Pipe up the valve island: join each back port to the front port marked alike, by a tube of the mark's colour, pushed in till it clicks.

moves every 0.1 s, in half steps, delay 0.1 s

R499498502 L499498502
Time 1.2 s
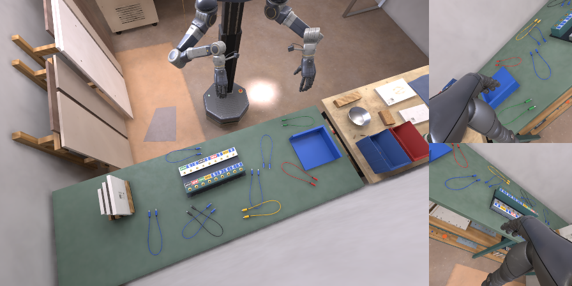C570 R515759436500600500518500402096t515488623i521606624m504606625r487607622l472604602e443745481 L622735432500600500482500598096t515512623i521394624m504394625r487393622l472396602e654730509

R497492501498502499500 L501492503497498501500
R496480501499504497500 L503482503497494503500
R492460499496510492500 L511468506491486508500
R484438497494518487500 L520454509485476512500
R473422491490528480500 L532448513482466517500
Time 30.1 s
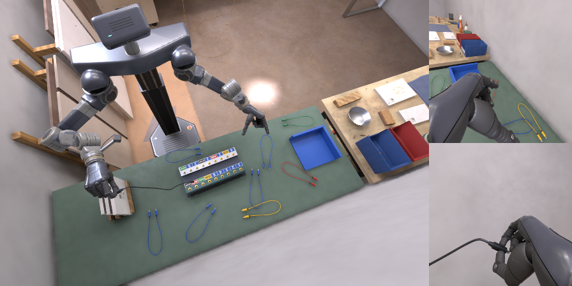C570 R417680266544556430524417449000t516535605i519556606m506545563r490543556l478542551e316715337 L551719344504565424400500494072t515512623i516394624m506456574r490460566l478461560e519751428

hold
hold
hold
hold
hold
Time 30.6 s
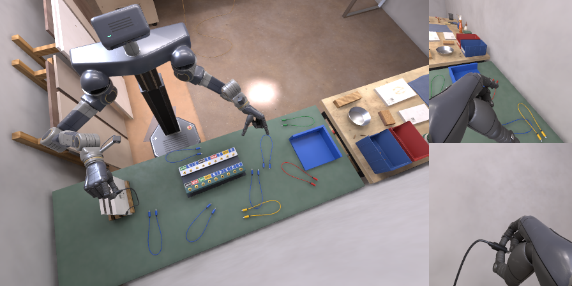C570 R416680265544556430524417449000t516535605i519556606m506545563r490543556l478542551e316715337 L551719343504565424400500494072t515512623i516394624m506456574r490460566l478461560e520751428

L484500496t500494502i500506502
L466502486501502498500t500488501i500511501
L442504473504506497500i500512501
L419508460508510498500t500489500i500512500e500488454
L401512453511514497500t500490500i500512500e499484447
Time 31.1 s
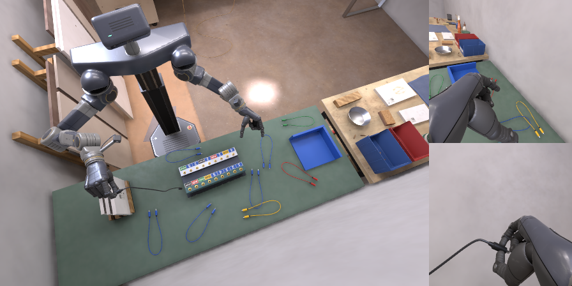C570 R416680266544556430524417449000t516535605i519556606m506545563r490543556l478542551e316715337 L542720339503566425400501497054t515501624i516407625m506456574r490460566l478461560e519750422

L390514447514516496500t500487500i500513500e495482438
L385518444515518494500t500488500i500512500e491482433
L385520444515520494500t500489500i500512500e486482433
L387524443516522495500t500490500i500512500e480484432
L389526444516522495500t500491500i500505500e476484432
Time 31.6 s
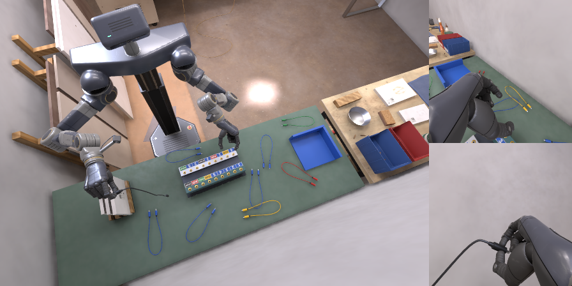C570 R416680265544556430524417449000t516535605i519556606m506545563r490543556l478542551e316715337 L516725325496574433401505512031t515486625i516423626m506456574r490460566l478461560e518746408

L388528446516520495500t500491500i500505500e472484435
L388530446515520494500t500498499i500505499e466486438
L388536446515520494500t501489497i501516496m500500497r500499498l501499498e461490442
L388540446516522495500t500499500i500502500m500501500r500499500l501500500e456492447
L392546448516522495500t501488498i501509498m500500499r500499499l500500499e453492452
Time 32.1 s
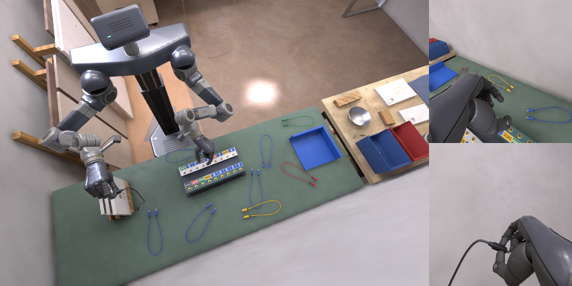C570 R416680266544556430524417449000t516535605i519556606m506545563r490543556l478542551e316715337 L486734310488584447406507532014t515475624i516436624m506456574r490460566l479461559e508741389

L394550449516520495500t499502501i499493502m500500502r500500501l500500501e453494456
L397556451515520494500t499502501e451496460
L401562453515522494500e451496464
L407572454515520494500
L414580458514520496500
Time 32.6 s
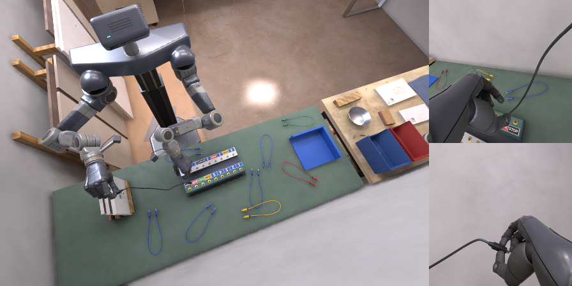C570 R416680265544556430524417449000t516535605i519556606m506545563r490543556l478542551e316715337 L458749295484592464414505551012t515473624i516434625m506456575r490460566l479461560e493739375

L424592463514520496500
L437598470514518496500
L454598480511516497500e469512494
L468588487508512498500e479510497
L482564495
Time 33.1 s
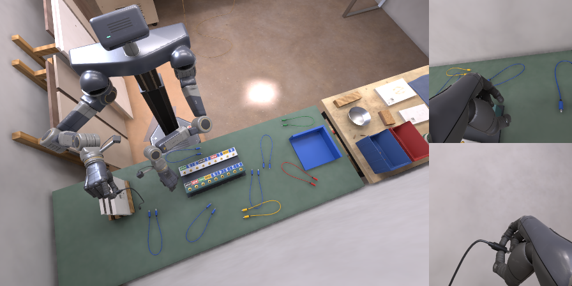C570 R416680265544556430524417449000t516535605i519556606m506545563r490543556l478542551e317715337 L439774286483596479425501566013t515473624i516433625m506456575r490460566l479461560e480743371

L491538500501502498500
L494518503
hold
hold
hold
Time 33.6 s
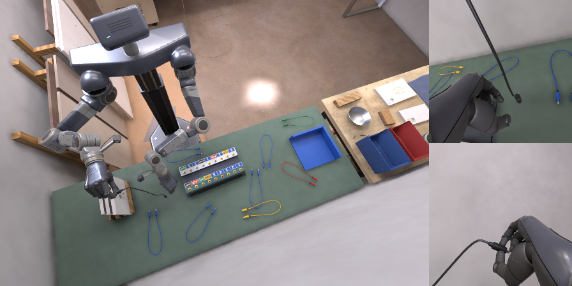C570 R416680266544556430524417449000t516535605i519556606m506545563r490543556l478542551e317715337 L437784285484597481426501568013t515473624i515433625m506456575r490460566l479461560e477745372

hold
hold
L498502504
hold
hold
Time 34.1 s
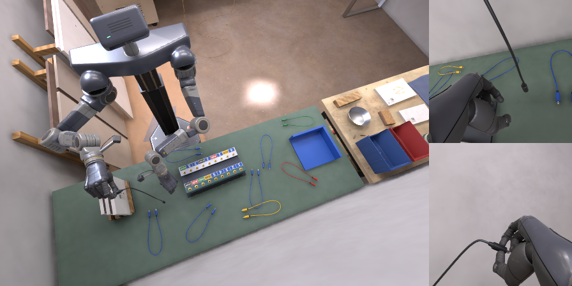C570 R416680265544556430524417449000t516535605i519556606m506545563r490543556l478542551e317715337 L437784284484597481426501568013t515473624i515433625m506456575r490460566l479461560e477745372

hold
hold
hold
hold
hold
